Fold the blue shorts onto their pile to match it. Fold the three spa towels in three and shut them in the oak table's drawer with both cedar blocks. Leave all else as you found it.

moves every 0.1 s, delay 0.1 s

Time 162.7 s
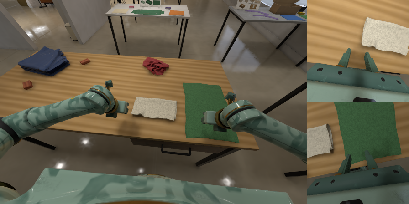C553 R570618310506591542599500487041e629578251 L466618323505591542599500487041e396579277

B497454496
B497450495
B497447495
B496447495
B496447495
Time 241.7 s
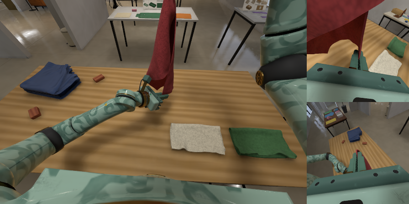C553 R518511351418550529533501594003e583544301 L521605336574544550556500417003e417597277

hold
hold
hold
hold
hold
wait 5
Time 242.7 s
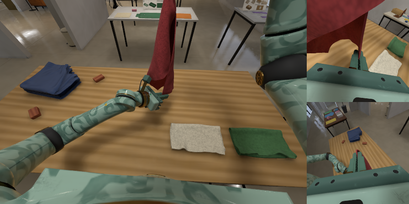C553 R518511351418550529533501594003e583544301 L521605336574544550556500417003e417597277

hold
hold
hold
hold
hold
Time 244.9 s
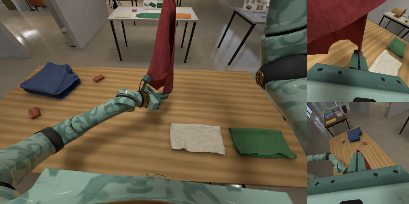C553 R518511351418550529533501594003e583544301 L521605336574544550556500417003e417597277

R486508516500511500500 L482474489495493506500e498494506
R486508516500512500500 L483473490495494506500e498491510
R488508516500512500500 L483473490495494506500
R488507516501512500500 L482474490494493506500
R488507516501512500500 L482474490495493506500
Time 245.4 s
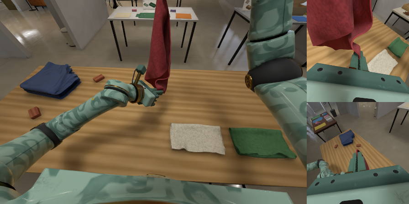C553 R511515361426550545553501585003e576547302 L512591330563556554566499425003e415591282

R487508516500511500500 L482474489495494506500
R488508516500511500500 L483474489494494506500
R488508515501512500500 L483474489494493506500
R488509515501512500500 L482476489495493506500
R487512514501511500500 L482479489495493506500e497469519
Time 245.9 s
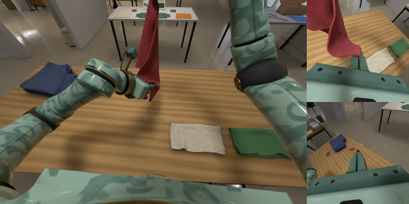C553 R505519369436550559568500574003e571548302 L503578325551566555574499433003e415581290

R486515512500510500500 L482486489492493506500e496468516
R485519511500508500500 L482491488489493506500e493467514
R485522510501507500500 L481496488488492506500
R484524509501507500500 L481498487488492506500
R483524509500507500500 L481499487489492505500
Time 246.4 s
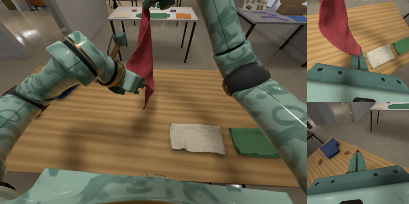C553 R496530376448550569580500560003e563553301 L493572319535579550583497445003e410562298

R483524509500506500500 L481499487489492505500
R484525508500506500500e484512496 L481500487488492505500
R484525508501507500500 L482500487488492505500
R484524509501507500500 L482499487488492505500
R484524509500507500500 L482498486489492505500
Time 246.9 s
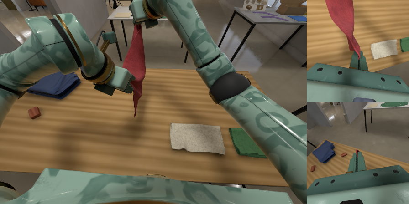C553 R488542380456550574586500551003e556557300 L484571313523589538590494457003e405551298

R484524508500506501500 L482498486489492505500
R484524508501506501500 L482499486489492505500
R484524509501507500500 L483499487489493505500
R484525509500507500500e483495497 L482498487488493505500
R484524508500507500500e484491498 L482498487488492505500
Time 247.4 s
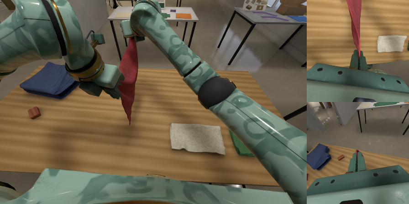C553 R478557386466550580592500539003e546558297 L473571305510598520596495473003e398538295

R485523508500507500500 L482498486489492505500
R484524509500506500500 L482498486489492506500
R484523508500506500500e474484493 L484498487490493505500
R491514505e485486497 L490498492494495503500
Re497493500
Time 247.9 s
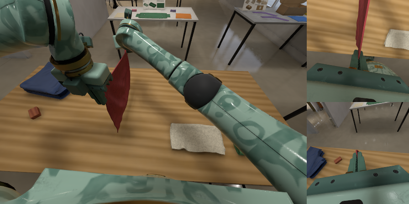C553 R470570391475550583596500529003e535551295 L464570298501600501599499488003e394533291

L501500498499500501500
hold
hold
L500499499
hold
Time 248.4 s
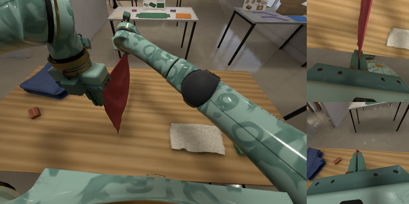C553 R470570391476550583596500528003e535551295 L464570298500600500599500489003e394533291

hold
hold
hold
hold
hold
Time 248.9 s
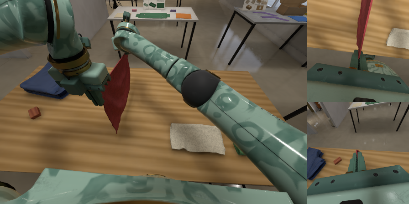C553 R470570391475550583596500528003e535551295 L464570298500600500599500489003e394532291

hold
hold
hold
hold
hold
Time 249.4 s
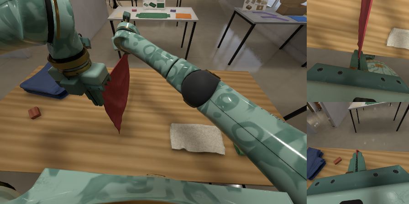C553 R470570391475550583596500528003e535551295 L464570298500600500599500489003e394532291

hold
hold
hold
hold
hold
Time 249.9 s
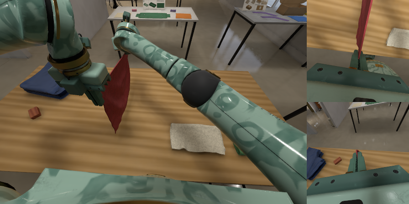C553 R470570391475550583596500528003e535551295 L464570298500600500599500489003e394532291

hold
hold
hold
hold
hold
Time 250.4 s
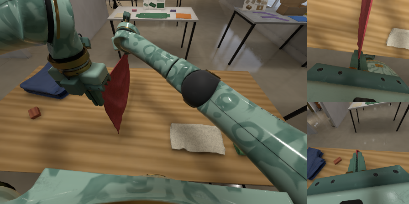C553 R470570391475550583596500528003e535551295 L464570298500600500599500489003e394532291

hold
hold
hold
B498502500
B494507500
B489514500
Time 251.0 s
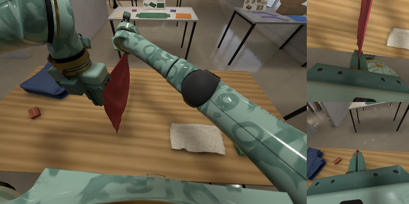C553 R470570391475550583596500528003e534551294 L464570298499600499599501489003e393532291

B484520500
B480524500
B477528500
B474531501
B473532501
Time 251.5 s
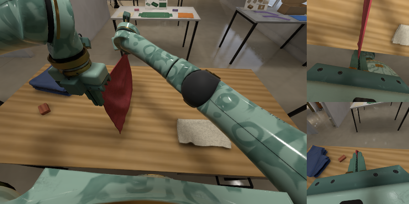C553 R470570391475550583596500528003e535551295 L464570298499600499599501489003e394532291

B474532500
B475531500
B478527500
B481523500
B485518501
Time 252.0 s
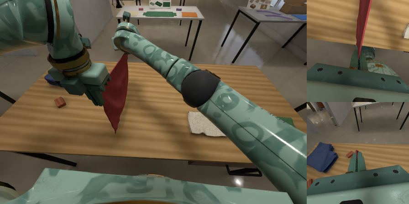C553 R470570391476550583596500528003e534551294 L464570298500600500599500489003e394533291

B491511500
hold
hold
hold
hold
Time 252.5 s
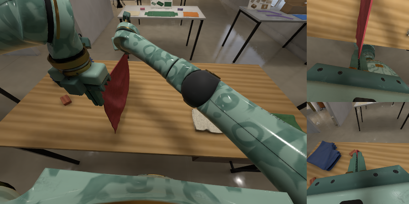C553 R470570391476550583596500528003e535551295 L464570298500600500599500489003e394532291

hold
hold
hold
R501499500
R500499499
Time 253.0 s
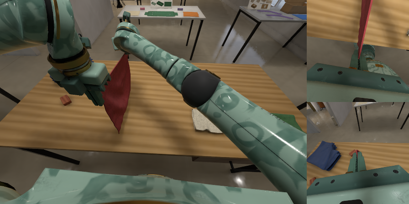C553 R470570391475550583596500528003e535551295 L464570298500600500599500489003e394532291

hold
hold
hold
hold
hold
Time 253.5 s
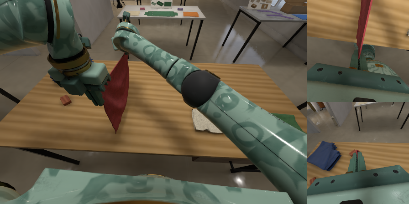C553 R470570391475550583596500528003e535551295 L464570298500600500599500489003e394532291

hold
hold
hold
hold
hold
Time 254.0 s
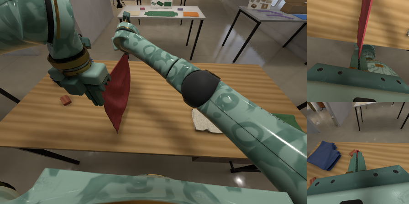C553 R470570391475550583596500528003e535551295 L464570298500600500599500489003e394532291

hold
R501500500 L500500499
R502505500 L502506499
R504511499500501500500 L503511499
R505514499500502500500 L504514499
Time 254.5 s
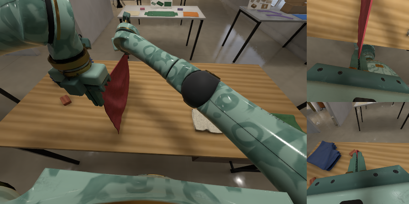C553 R470571391476550583596500528003e535552295 L464571298500600500599500489003e395533292

R505514500500502500500 L504514499
R506515500500502500500 L506515499
R508515499500502501500 L508515499
R511516499499503501500 L511516498
R515517499498503501500 L515517497501500501500
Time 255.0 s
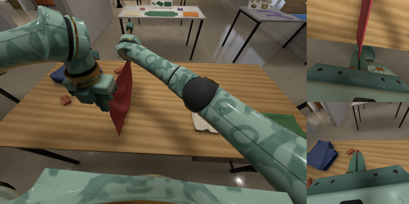C553 R473580390478550584597501525003e538558295 L467580298499600499599501489003e398540294

R517517498497503502500 L517518497501500502500
R519518498497503502500 L519518498501499502500
R520518499497503502500 L520518498501499502500
R520518499497502502500 L520518497501499502500
R519518498497502502500 L520518497500499502500
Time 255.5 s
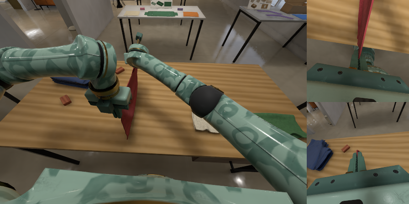C553 R482590390481554582598505519003e546566295 L476590297495600500599505490003e409545301

R520519498497503502500 L520518497500500502500
R519518499498503502500 L520518497501500502500
R519518498498503502500 L520519497501499502500e525516508
R519517498497503502500 L520518497
R519518499497503502500 L520518497501499502500
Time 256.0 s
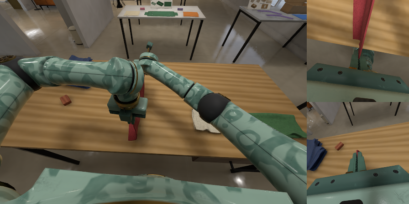C553 R492600389483558580599509514003e554573294 L486600296491600500599509492003e421552306

R519518499497503502500 L520518497
R520519498497503502500 L520519497501500502500
R519518498497503502500 L520518498501500502500
R518518498497502502500 L520518497501499502500
R518516498498502502500 L520517497
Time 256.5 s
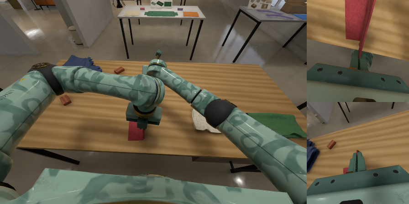C553 R503610388485562577599514508003e561577292 L496609296486599501599514493003e434557308

R517516498498501502500 L519516497500500501500
R518516499498501502500 L518516497500500501500e521515497
R518516499498501503500 L519516498501500501500e521516496
R517516498498501503500 L519516497501501501500
R517515498498501503500 L519516497501501501500
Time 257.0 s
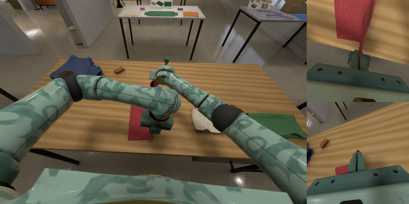C553 R512619387484564575598518505003e568581290 L506618295483599501598517494003e445564307

R517515498498501503500 L518516497500500501500
R517515498498501502500 L518516497500500501500
R517515498498500502500 L519516497501500501500
R518515498498500503500 L519516497501500501500
R518516498498501503500 L519516497500501502500
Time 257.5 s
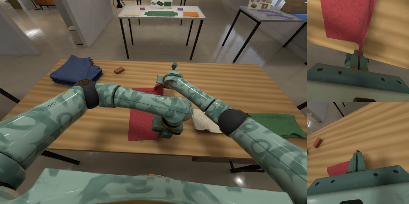C553 R521627387482566573597523504003e574584288 L515627294480598501598520494003e456570304

R517516498498501502500 L519516497
R516515498498501502500 L518516497501500501500
R518515499498501503500 L518516498501500501500
R518516499498501503500 L519516497501500501500
R517515498498501502500 L519515497501500501500e520513485
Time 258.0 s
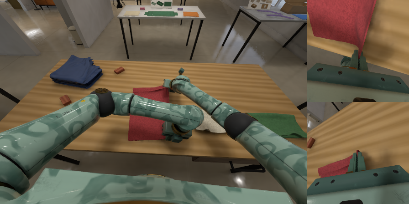C553 R531636386480568570596528501003e579586286 L524636294476597501597524494003e467575299

R517515498498501502500 L518515497501500501500e520512484
R516514498498501503500 L517515497500501501500
R510509498 L512510498
R504503499
L501500499501500499500
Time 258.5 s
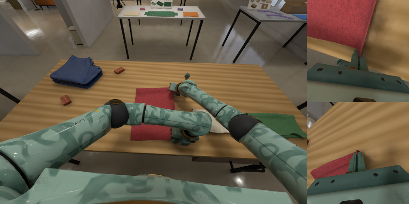C553 R538642386478569569595532499003e581586285 L531643293473596501596527493003e475579294

hold
hold
hold
hold
R500501501500500499505
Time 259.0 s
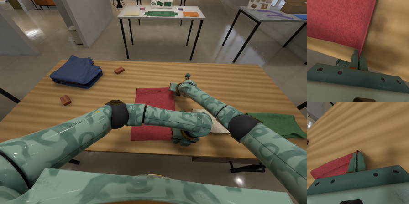C553 R538643386478569569595531499003e581586285 L532643293474597502596526493003e475580293

R501501503500500498508
R501500503501500498500
R500499503501500498505
R500500503
R501500504501500498506
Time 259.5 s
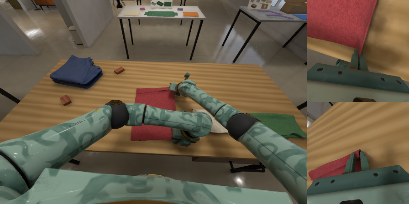C553 R538643387480570569596528499016e579585286 L532643293474597502596526493003e475580293

R502499507502500497500
R502500508502501496500
R501500506502501497500e496493506
Re503490507
Re506488508
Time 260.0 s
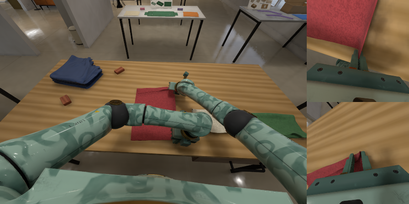C553 R539643390484568571597524499022e577583288 L532643293474597502596526493003e475580293

Re505487508
R500500499e504486508
R500500499e502486508
R500500499499500500506e501486508
R501499503500500499500e496490507
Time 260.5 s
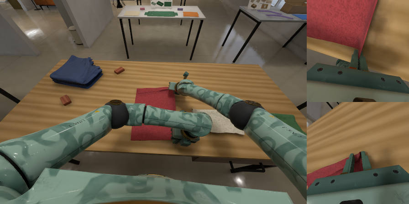C553 R539643390484568571597524499028e579575293 L532643293474597502596526493003e475580293

R501499508502500497500
R500496511504501495500
R500492512505501493500
R500490512506501493500 L500499499
R499489512507501493500
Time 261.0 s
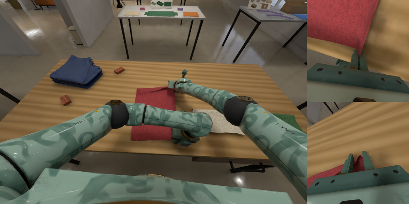C553 R539640396491564576599515499028e572574294 L532643293474597502596526493003e475579293

R499492509505501495500
hold
hold
hold
R500499499
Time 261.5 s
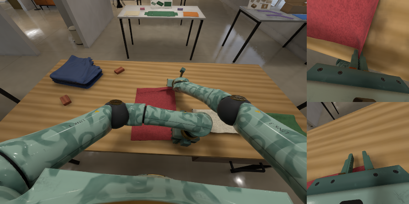C553 R539638398494561579599511499028e568574294 L532643293474597502596526493003e475579293

hold
R500499499500500499500 L500500500500500500505
R500497499 L501500500
R500495498500500499500 L502500499500500500506
R500494497500500498500 L503499499
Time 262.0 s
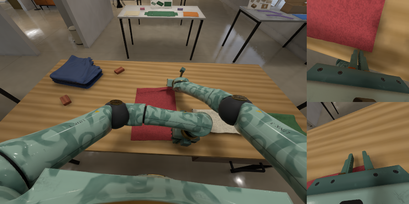C553 R539637398495561579600509499028e570573295 L532643293474597502596526493011e475579293

R500494496500500498500 L503499499500500500505
R500494496500500498500 L503499500
R500494496500500498505 L503500499500500500509
R500493495499501498500 L504500499
R501492494498502498506 L504499499500500500508
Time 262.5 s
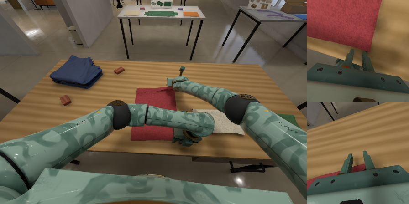C553 R539634395498562579600506498033e575572295 L534643293474597502596526493025e477579292

R501491494498502497500 L505498499
R502492494498502497505 L505498500500500500509
R501493492498502497500 L504497500
R501493490498502497500 L503495500
R501493487498502498500 L502491500
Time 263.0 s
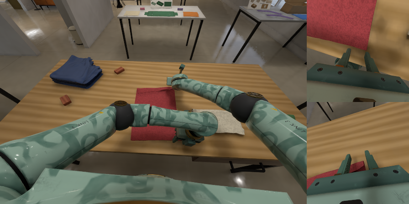C553 R540630392504564577600501495042e578571295 L536642293474597501596526493042e479579292

R500494484497501500500 L501487500
R500495481497500500500 L500485501
R500495480497500500500 L498484502
R500496478496500500500 L495484503
R500497476 L490487505502500499500
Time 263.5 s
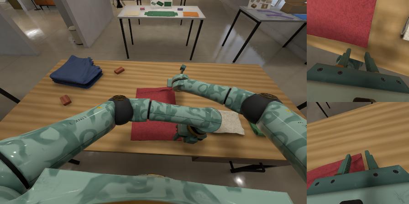C553 R540627382505568573600499493042e588570293 L536634294474597502596526493042e478574295

R499499472498500500500 L483490509507501496500
R499500467498500501500e519501492 L477493511511502492500
R498500464498500501500 L471495513513502490500
R498501463498500500500 L468496514514501490500
R499502462 L467496515514501491500e453506506
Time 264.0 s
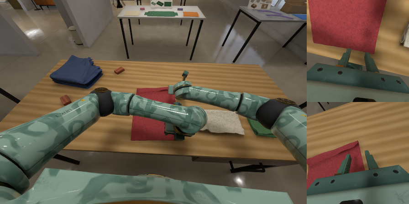C553 R540627364505570571600500494042e598571289 L523630300489597522599513495042e459574302

R499501462499500500500 L467496514514502491500e453508501
R498502461498500500500 L468497514514502491500
R497503460 L470498513513501492500
R497504459 L473501511512501495500
R498505458 L475503510511500499500
